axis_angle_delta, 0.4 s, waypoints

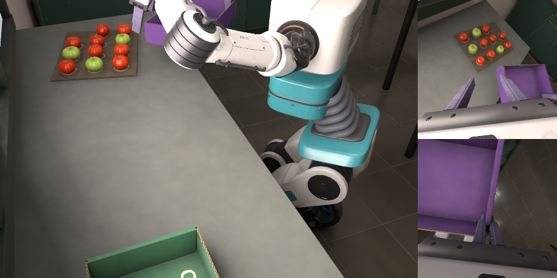R 406 -192 110, 0 0 -100, 10 -99 0, 9. L 481 222 224, 46 -32 -83, 10 -91 41, 75. Base. Camera -192 1098 673, 36 -68 -63, -88 -47 0

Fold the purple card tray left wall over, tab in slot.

right position: 0.0 0.1 0.0; rotation: 0.82 -0.56 0.04 0.2; gripper: 0.0
left position: 0.0 0.1 0.0
base: 0.3 0.0 11.7
